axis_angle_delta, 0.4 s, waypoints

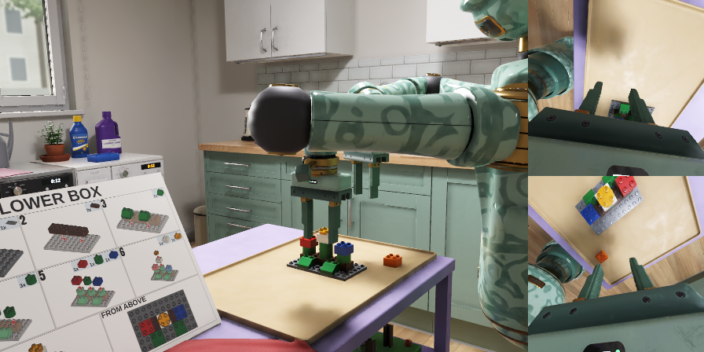R 432 -98 176, 0 -1 -100, 87 -50 0, 47. L 422 155 136, 1 1 -100, 99 -13 0, 47. Base. Camera -2 983 401, 55 -82 -16, -83 -55 -3

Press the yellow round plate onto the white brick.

done
